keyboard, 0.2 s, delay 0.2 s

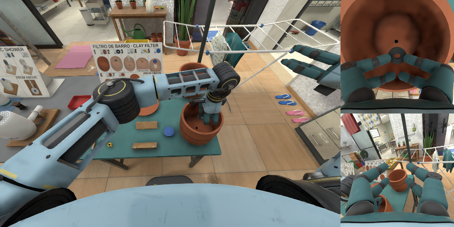R 365 183 321, -48 7 88, 86 26 45, 36, tips 19 -26 131, 19 26 131, -19 26 131, -19 -26 131. L 159 444 277, 0 100 0, -5 0 100, 21, tips 19 18 110, 19 -19 109, -19 -10 105, -19 10 105. Base. Camera 590, 0 83 55, 100 0 0

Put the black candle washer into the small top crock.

L> f31 x15
